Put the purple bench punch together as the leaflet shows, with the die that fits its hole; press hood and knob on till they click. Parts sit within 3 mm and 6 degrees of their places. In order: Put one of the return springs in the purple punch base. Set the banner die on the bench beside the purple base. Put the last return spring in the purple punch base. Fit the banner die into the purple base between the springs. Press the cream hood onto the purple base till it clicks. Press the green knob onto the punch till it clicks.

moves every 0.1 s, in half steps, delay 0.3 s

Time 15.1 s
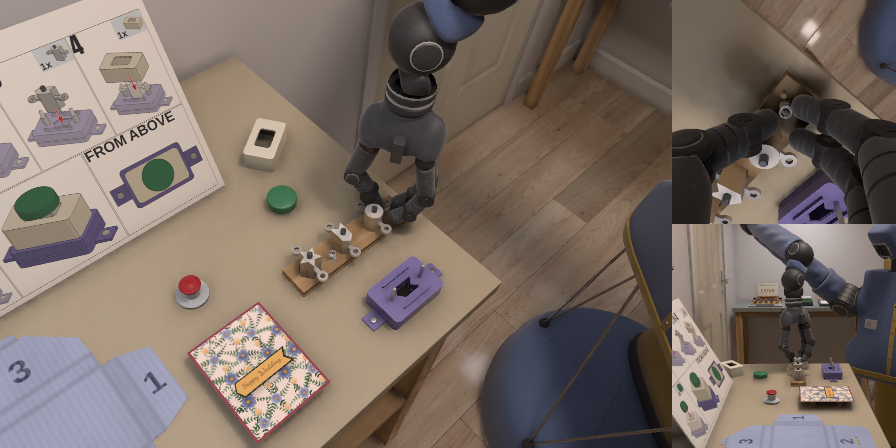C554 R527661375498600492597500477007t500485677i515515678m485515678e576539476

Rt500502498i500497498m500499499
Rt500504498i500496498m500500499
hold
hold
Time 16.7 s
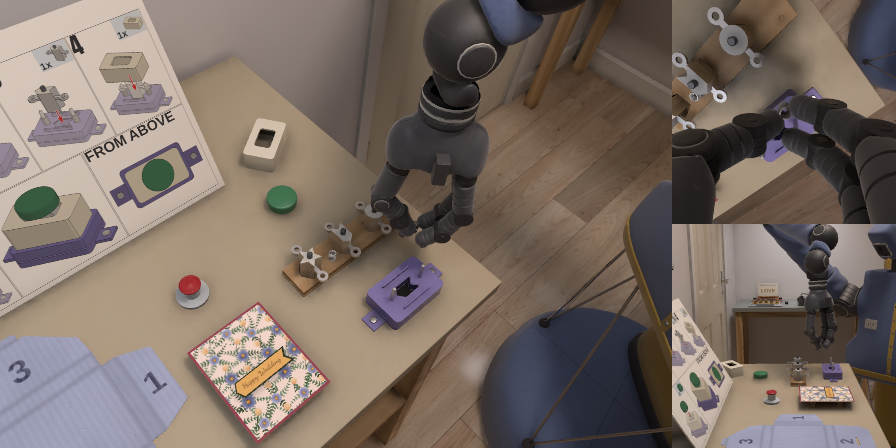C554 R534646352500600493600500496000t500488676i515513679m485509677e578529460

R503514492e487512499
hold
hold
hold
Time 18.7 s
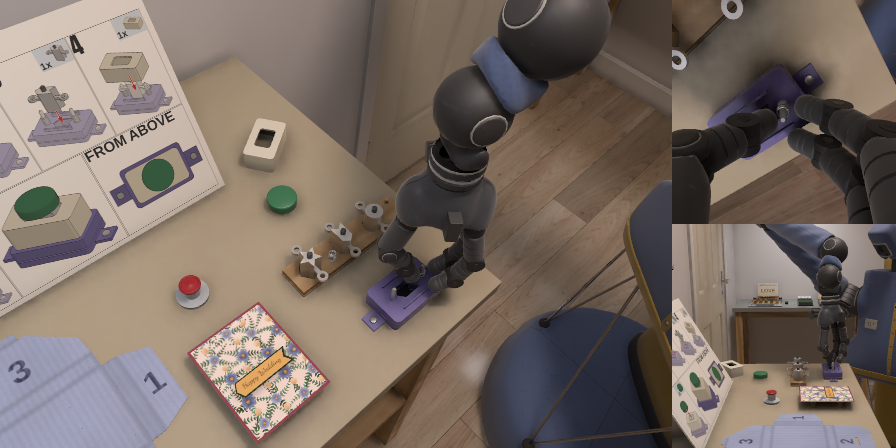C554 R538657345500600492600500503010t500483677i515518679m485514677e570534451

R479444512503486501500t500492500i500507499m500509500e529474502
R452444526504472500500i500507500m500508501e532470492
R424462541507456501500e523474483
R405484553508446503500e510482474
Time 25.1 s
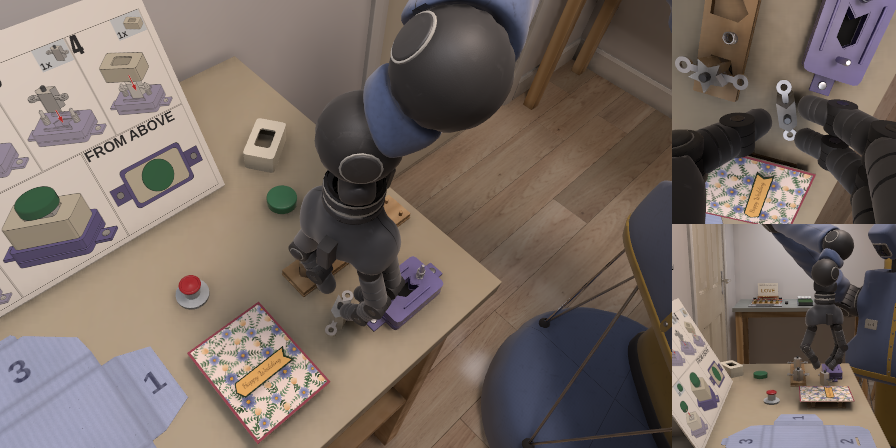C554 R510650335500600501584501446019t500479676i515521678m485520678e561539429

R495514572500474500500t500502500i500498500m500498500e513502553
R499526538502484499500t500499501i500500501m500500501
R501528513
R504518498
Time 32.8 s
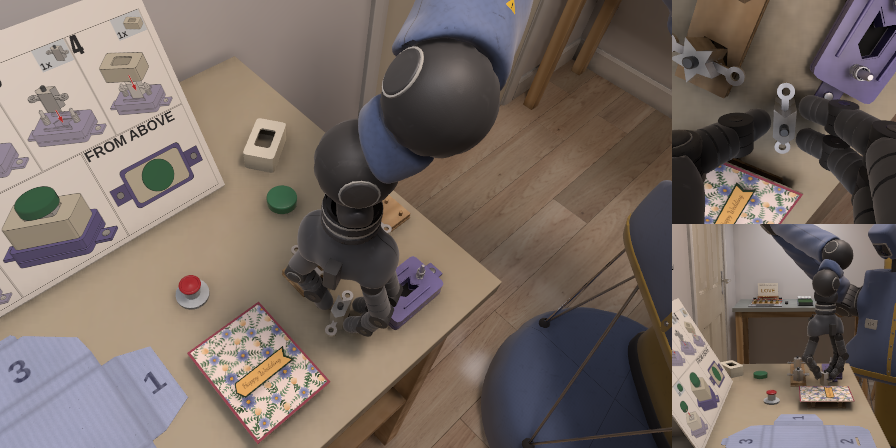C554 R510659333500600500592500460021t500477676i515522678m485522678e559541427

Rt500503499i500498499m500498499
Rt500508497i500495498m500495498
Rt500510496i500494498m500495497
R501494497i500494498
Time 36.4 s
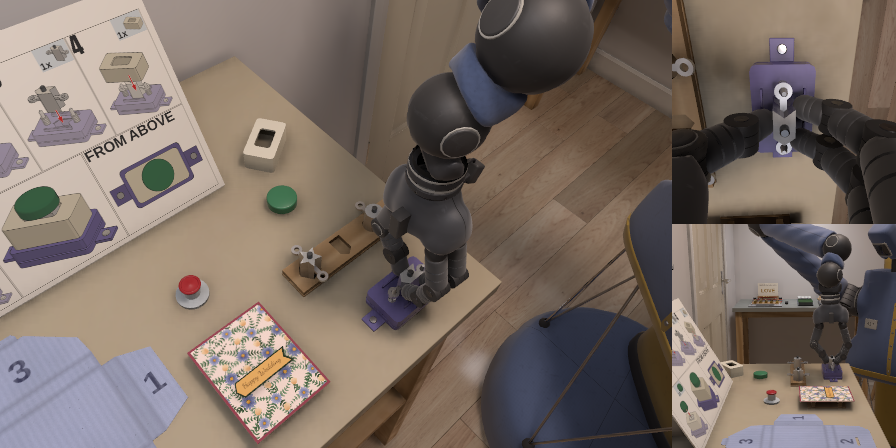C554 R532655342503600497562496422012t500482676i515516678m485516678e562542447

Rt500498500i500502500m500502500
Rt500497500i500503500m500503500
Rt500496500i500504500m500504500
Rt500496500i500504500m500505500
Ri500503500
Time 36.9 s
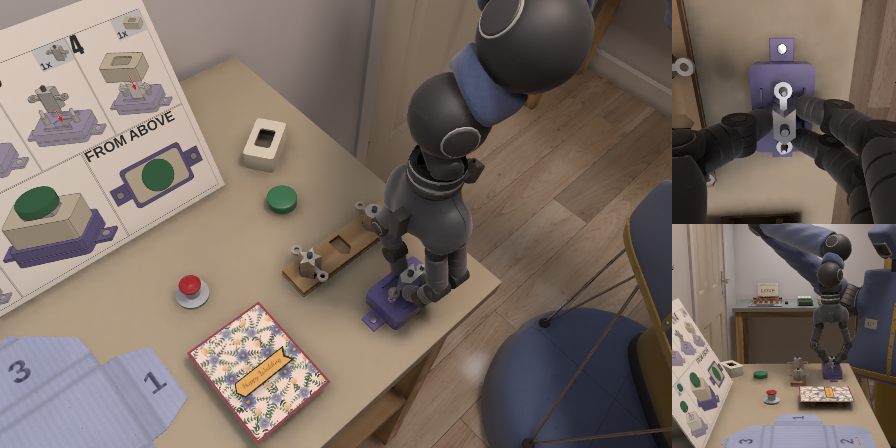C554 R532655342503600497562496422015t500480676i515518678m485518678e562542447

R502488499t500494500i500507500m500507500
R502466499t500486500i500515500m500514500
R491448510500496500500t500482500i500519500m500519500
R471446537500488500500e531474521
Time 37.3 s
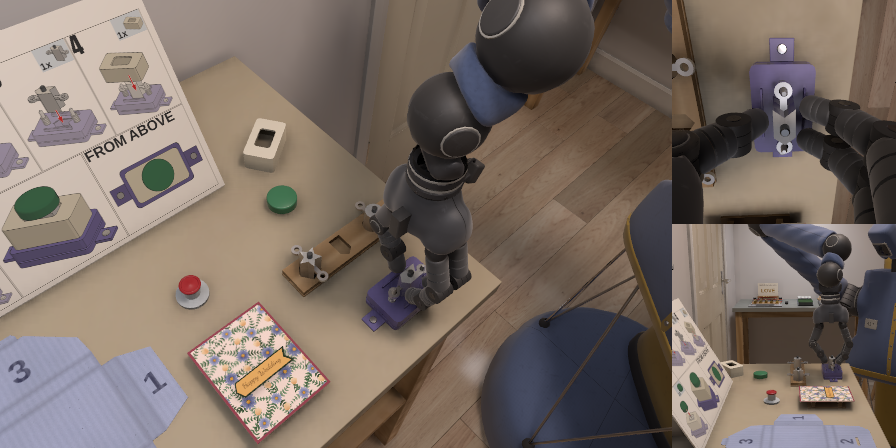C554 R532655342503600497562496422025t500475676i515523678m485523678e562541447

R447460568503478501500
R430478588503472501500
R420492599503470501500
R419498602501468502500e515498539
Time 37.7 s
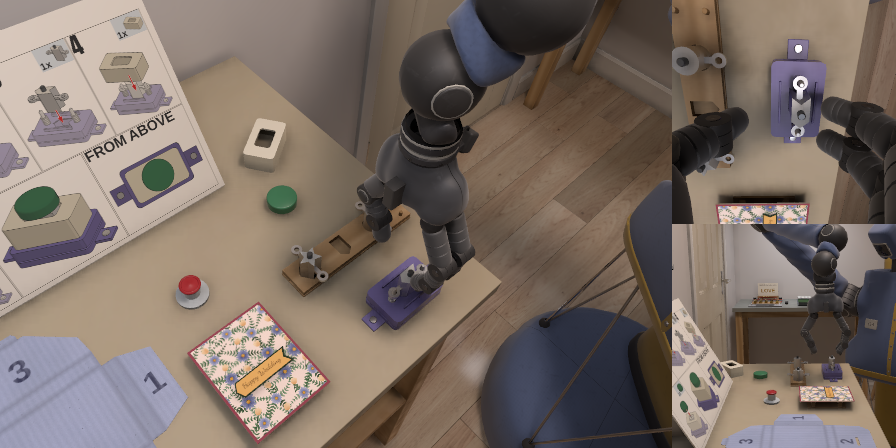C554 R528646348503600497566496425061t500458676i515541678m485541678e566537450

R419498602502468504500e517496532
R420498601502468505500e513498525
R419498602504468505500e509500520
R419498602503468503500e507500515
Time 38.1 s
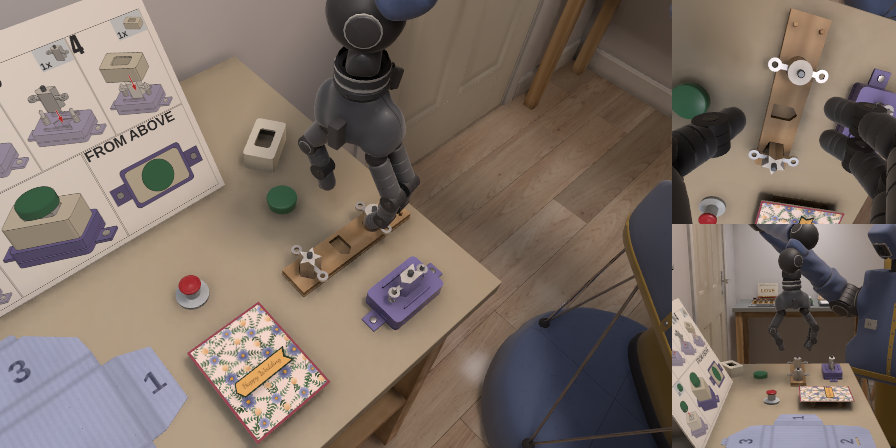C554 R513644366503600498580496440063t500456676i515542678m485543678e571536459

R419500598502468504500e502502510
R423502593502470504500
R436508581502474505500
R453526561503482503500
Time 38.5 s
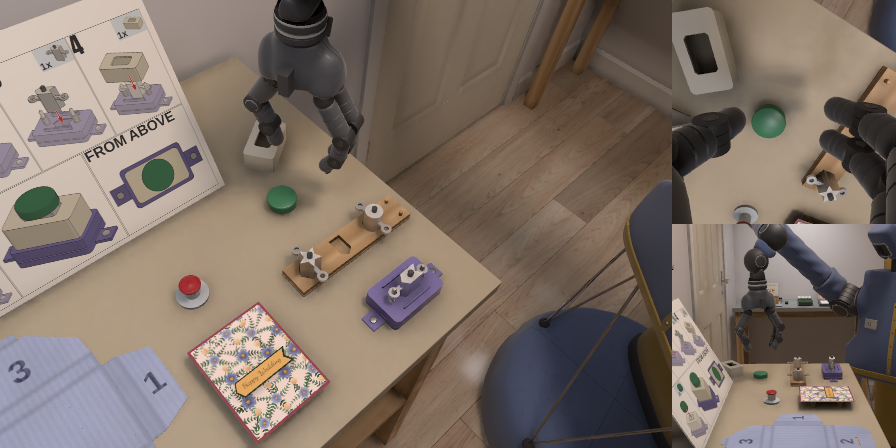C554 R494644390502600499593498462063t500456676i515542678m485543678e574535464

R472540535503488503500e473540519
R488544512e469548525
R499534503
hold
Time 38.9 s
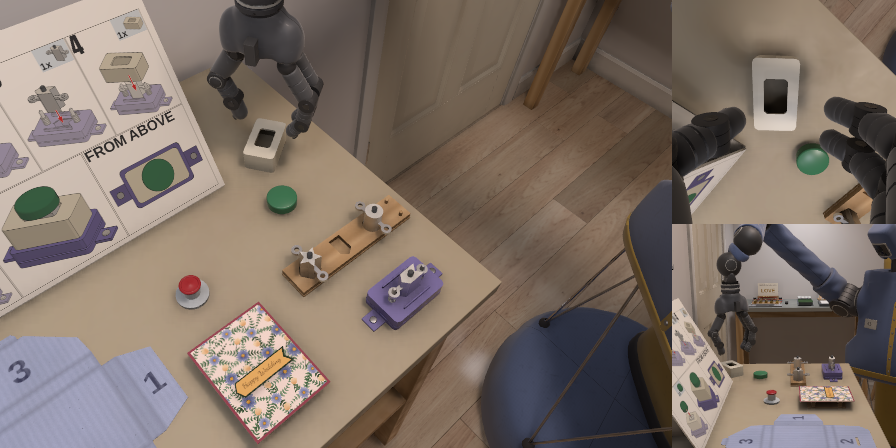C554 R482648406501600500598499478063t500456676i515542678m485543678e573537466

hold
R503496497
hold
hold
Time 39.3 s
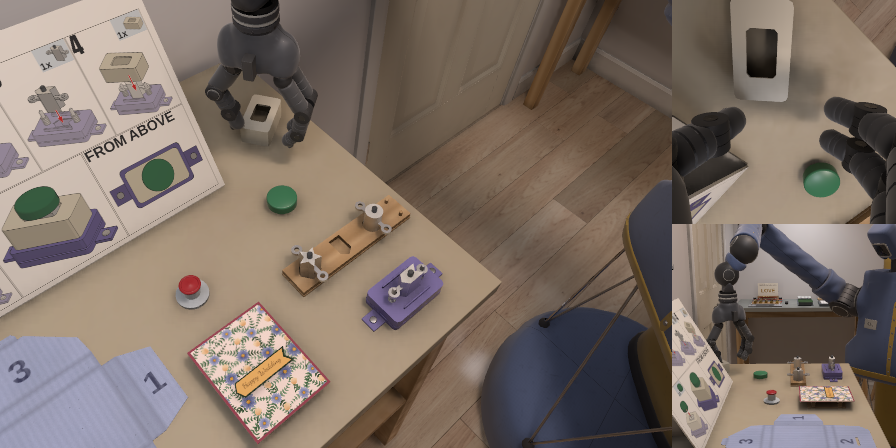C554 R481654407500600500598500480063t500456676i515542678m485543678e569543470

R499486512
R496476530
R490480557
R488494571
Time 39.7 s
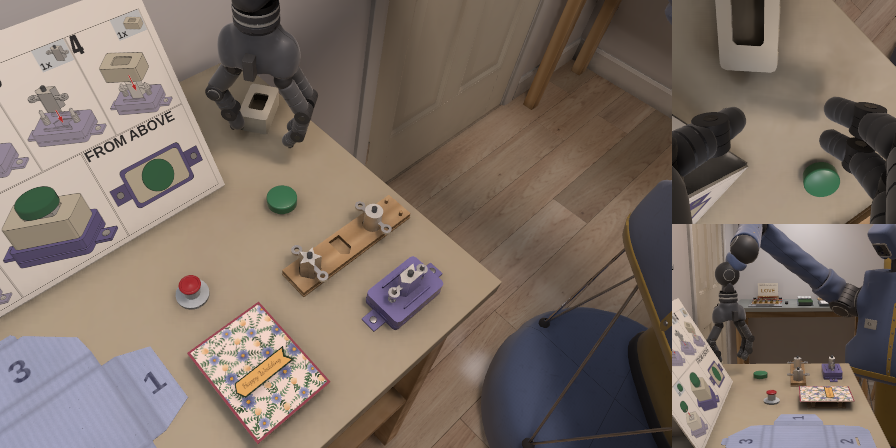C554 R481654407500600501598500480063t500456676i515542678m485543678e569543470

R489510560
R493516534
R499512512500500500500
hold
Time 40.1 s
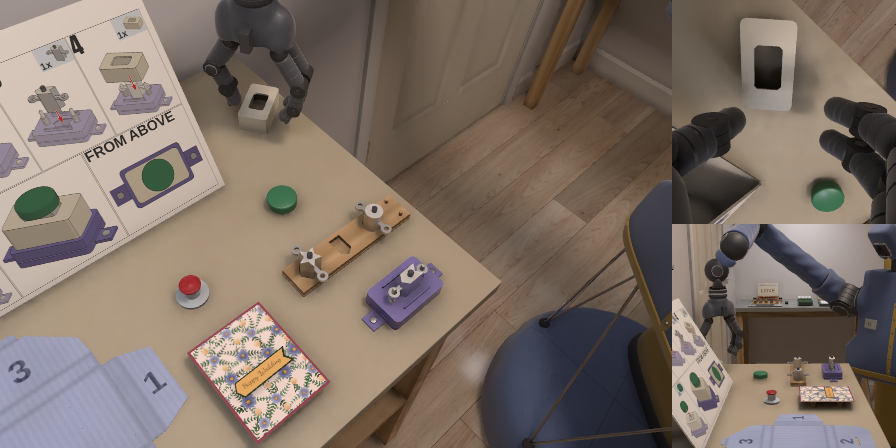C554 R479651417500600500598500480063t500456676i515542678m485543678e572543474

hold
hold
hold
R498502516
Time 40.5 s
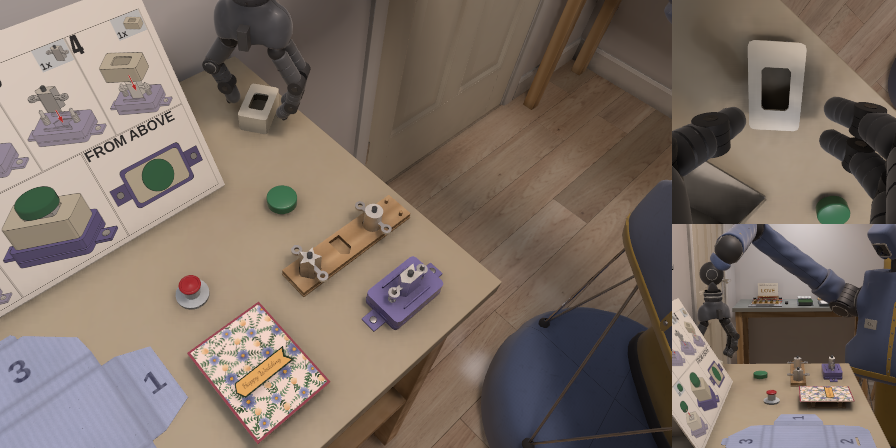C554 R477654422500600500598500480063t500456676i515542678m485543678e572545477

R496506530
R496518530e497512512
R498528516
R502532504
R502530499t500504500i500496500m500495500
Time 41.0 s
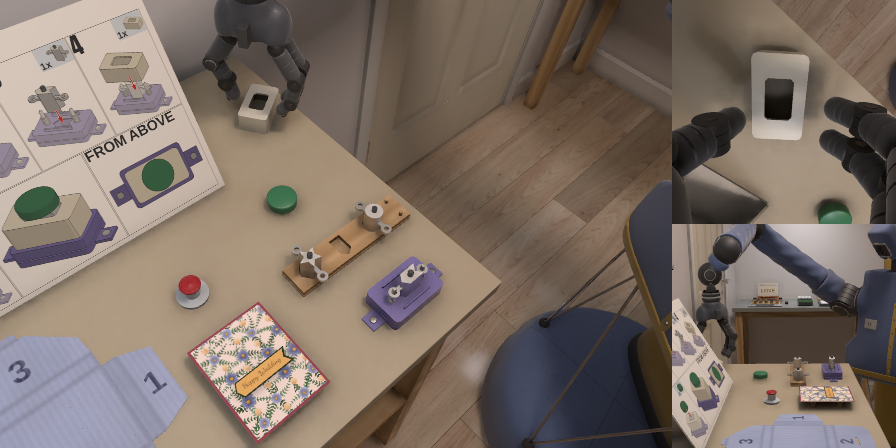C554 R477655425500600500598500480063t500456676i515542678m485543678e572546479

R502518499t500505500i500495500
Rt500505500i500495500m500495500
Rt500505500i500495500m500495500
R501496497t500505500i500495500m500494500
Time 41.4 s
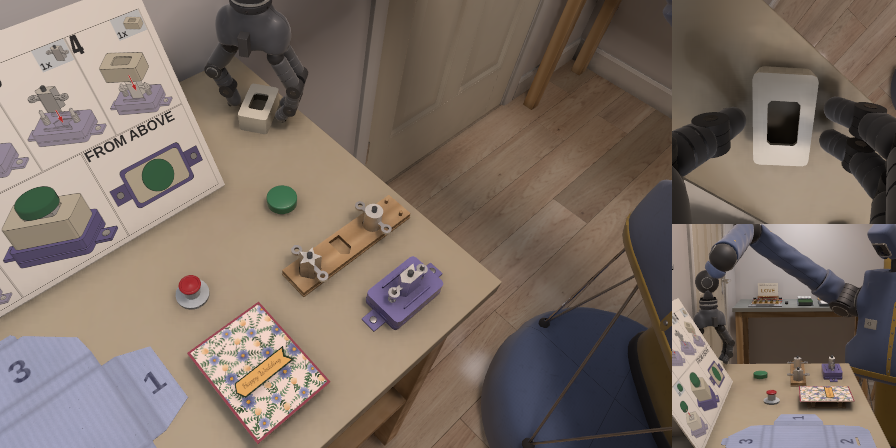C554 R477661427500600500598500480063t500456676i515542678m485543678e571549480

R501498497t500505500i500495500m500494500
Rt500505500i500495500m500494500
Rt500501500i500499500m500499500
Rt500507498i500495498m500494498
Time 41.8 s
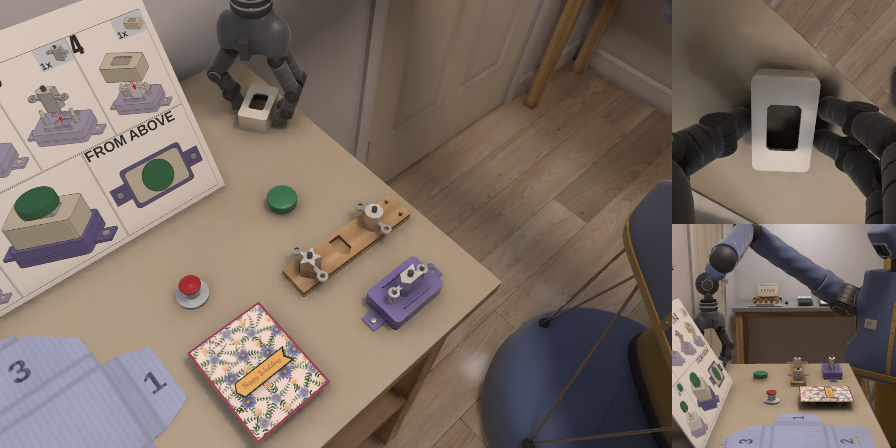C554 R476663427500600500598500480049t500464676i515536678m485535678e571549481

Rt500515496i500489497m500488497
Rt500520494i500485496m500484496
R502492499
R504474498t500520494i500485497m500484496
R503452497i500485496
R503428497
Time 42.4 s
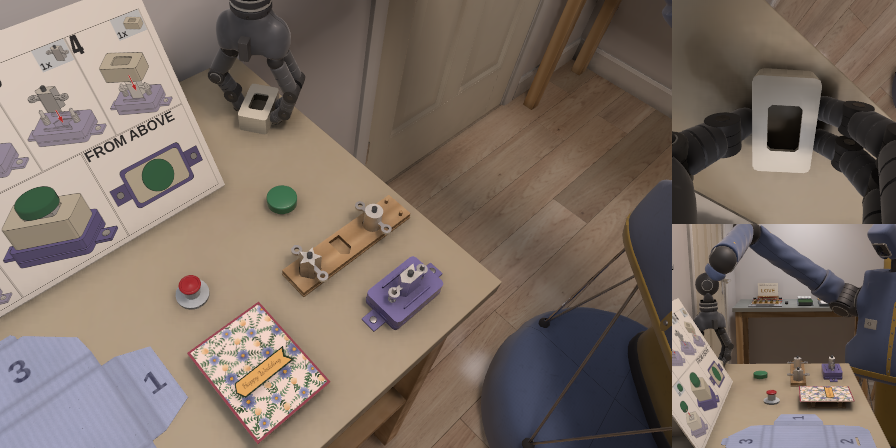C554 R476663427500600500598500480043t500466676i515532678m485532678e570549481

R504416494e517462475
R516416477502504499500
R528428455502508499500
R546454427500514500500
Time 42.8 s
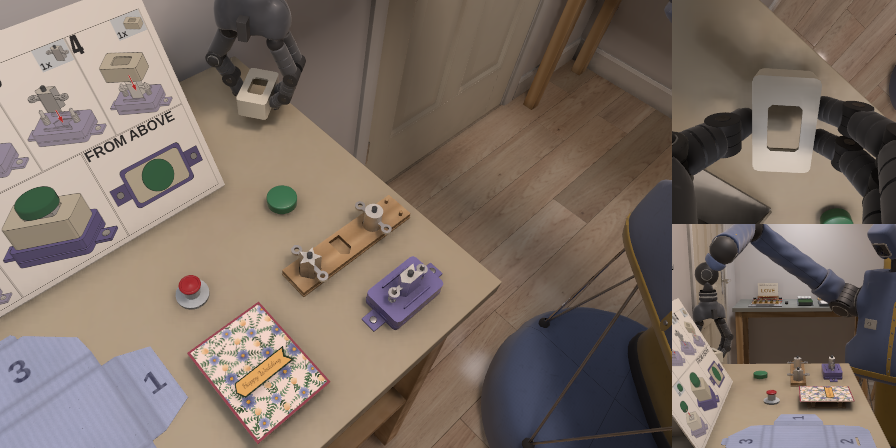C554 R477654427500600500598500480043t500467676i515532678m485532678e573546480

R562480404500520500500
R572494396500522500500e497496488
R572496391500524500500e494496481
R571496389499524498500e490498478
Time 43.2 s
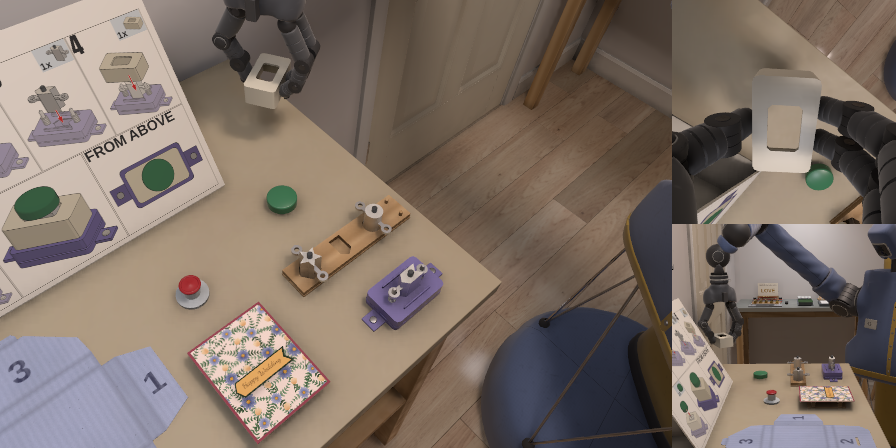C554 R483640416500600500596500472043t500467676i515532678m485532678e577538475

R571498389499522498500e485500476
R572498391497522499500e483500472
R572498391497522499500e481502467
R571498389497524499500e495482450
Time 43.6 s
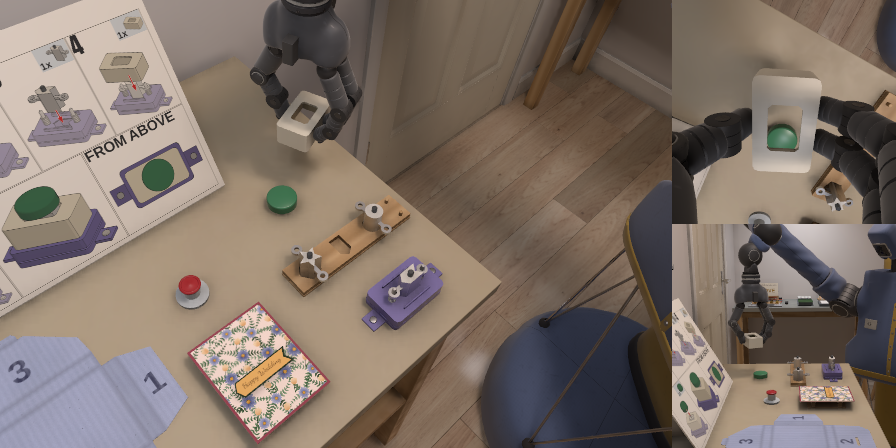C554 R496640397499600501591501458043t500467676i515532678m485532678e577536471

R571498389499524498500e500474441
R573496389499522498500e492482442
R572498391497522499500e482498449
R566502398497522499500
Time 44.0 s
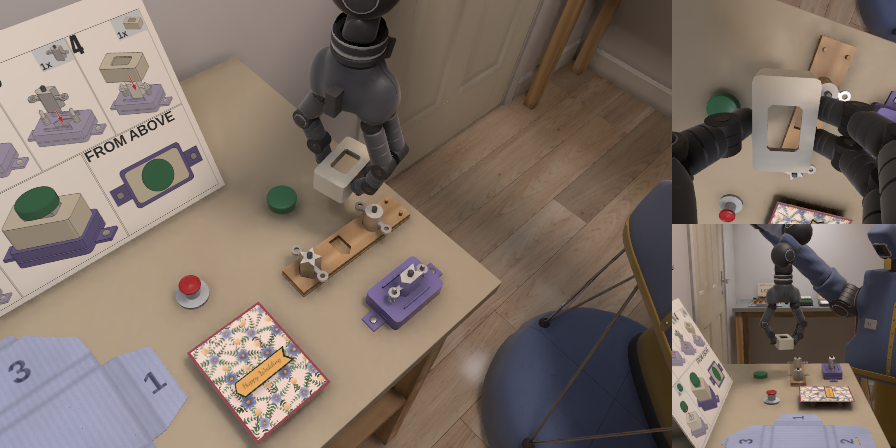C554 R512640372499600501581501442043t500467676i515532678m485532678e575534463

R560506410497518499500
R545516429497514499500
R531528451497510499500
R517542475e474522485
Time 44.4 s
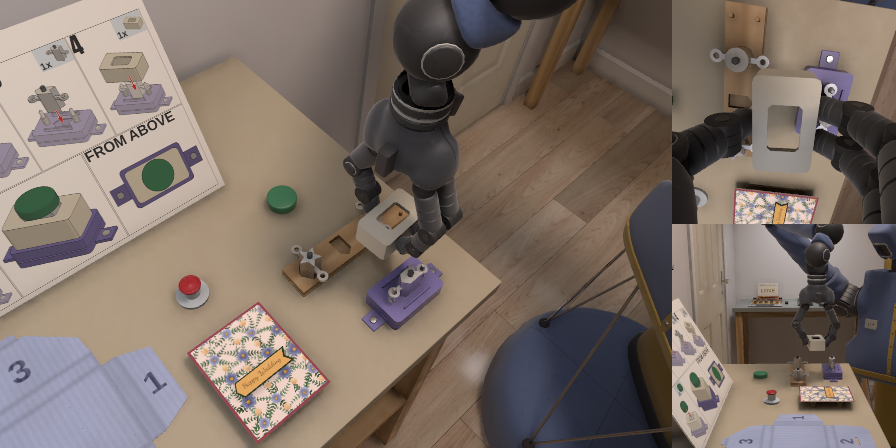C554 R526640351499600501571501430043t500467676i515532678m485532678e573531451

R508548488500502500500
R505546496
R503538497
R502520499
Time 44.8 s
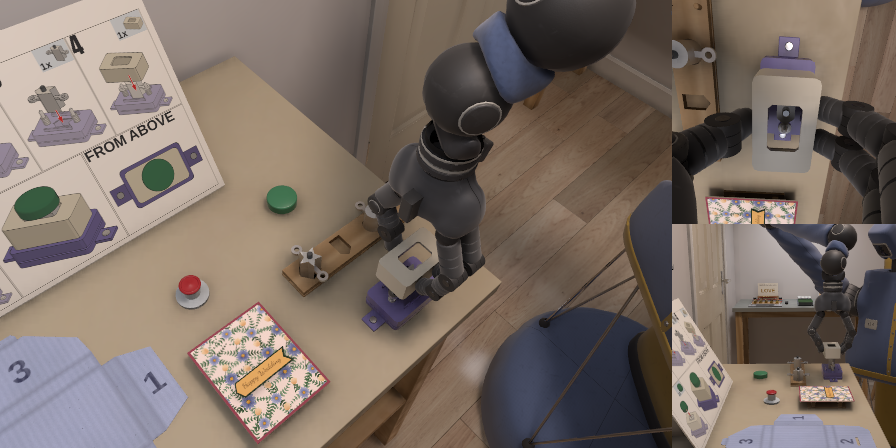C554 R532647342500600500567500426043t500467676i515532678m485532678e568534444

R502506499
hold
hold
R501500497
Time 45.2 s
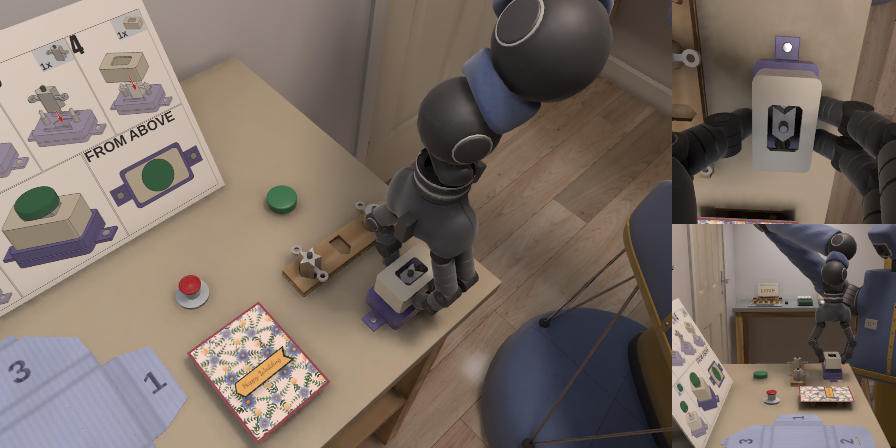C554 R532654342500600500567500426043t500467676i515532678m485532678e564537444

R501504497497500499500
R502508499
R502510499
hold
hold
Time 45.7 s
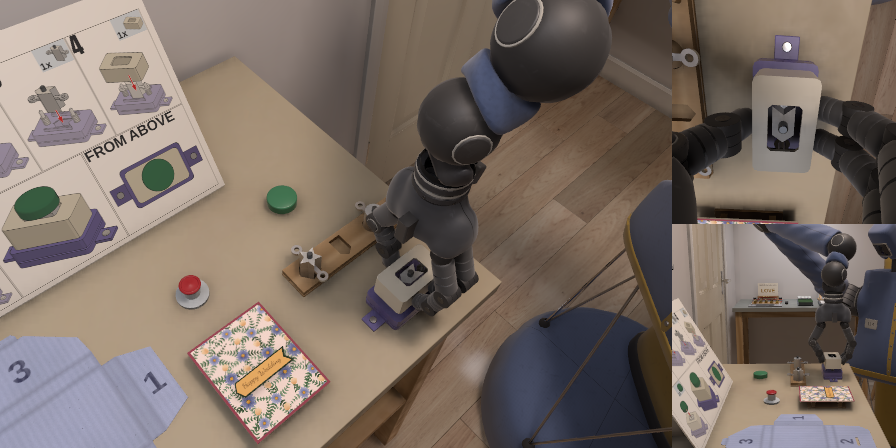C554 R532655342500600499567500426043t500467676i515532678m485532678e564538444

R502498499
hold
hold
hold
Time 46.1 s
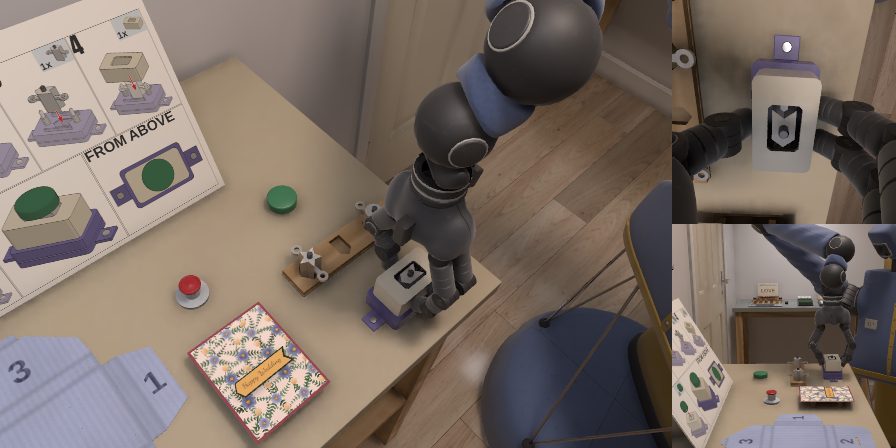C554 R532656342500600499567499426043t500467676i515532678m485532678e563539445

R501504497t500529490i500478494m500477493
R501510497t500534487i500474492m500473491
R502514499t500534486i500473491m500472490
R504520498
R502526499
R502530499
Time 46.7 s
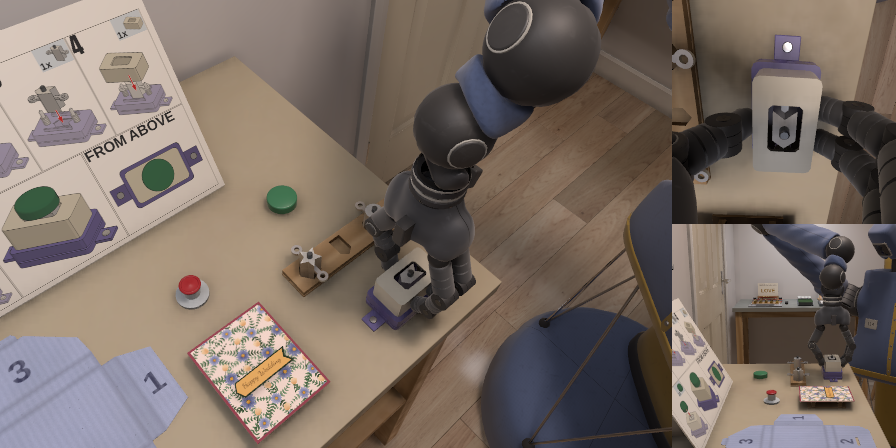C554 R532657342500600499567499426042t500467676i515532678m485532678e563540445

R502530499e491512495
Re493510494
R504520498
R502510499
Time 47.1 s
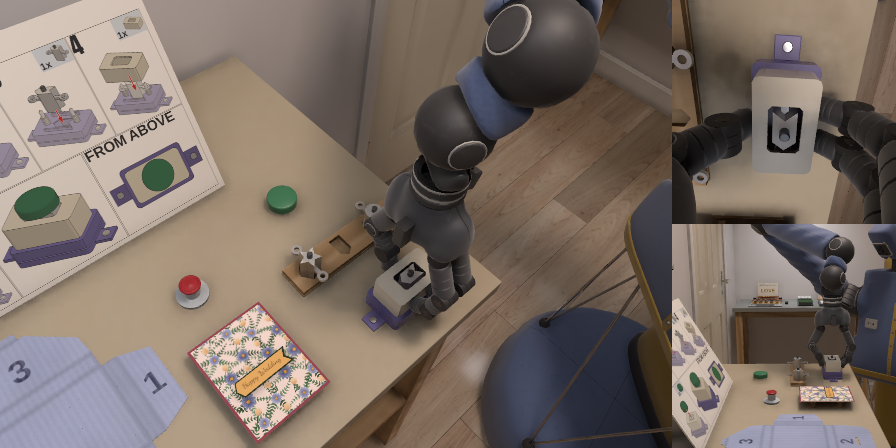C554 R532657342500600498567499426042t500467675i515532677m485532677e562540445

R502502499
R504496498
R504496498
R504496498
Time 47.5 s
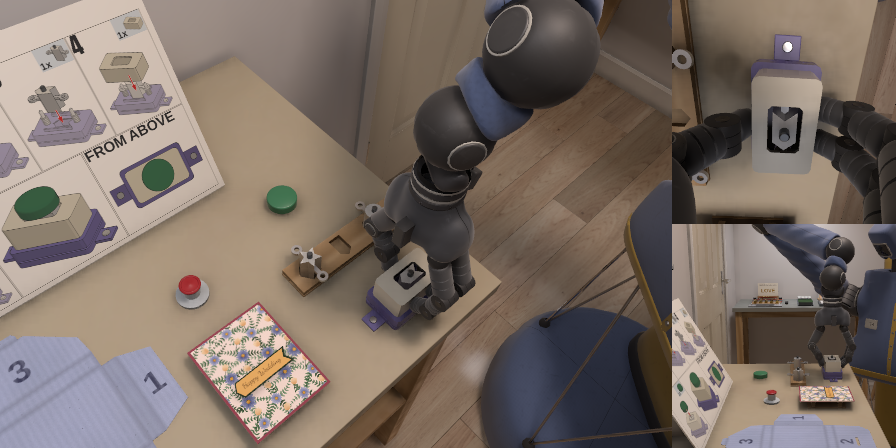C554 R532657342500600499567499426042t500467675i515532677m485532677e563540444

hold
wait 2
Rt500518495i500486497m500486497
R504498498t500500499i500499500m500499500
Rt500499500i500501500m500501500
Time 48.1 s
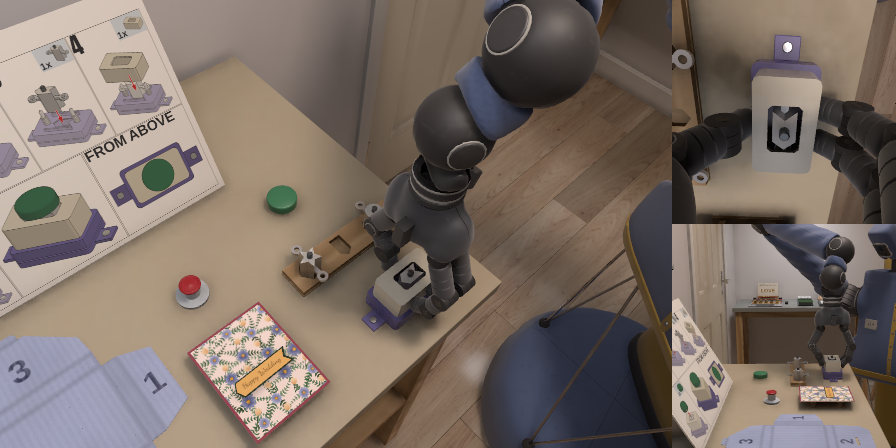C554 R532657342500600499567499426043t500467676i515532677m485532678e563539445

R502500499t500498500i500503500m500503500
Rt500499500
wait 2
Ri500501500m500501500
R501494497t500499500i500502500m500502500
R501474497t500498501
R500452500
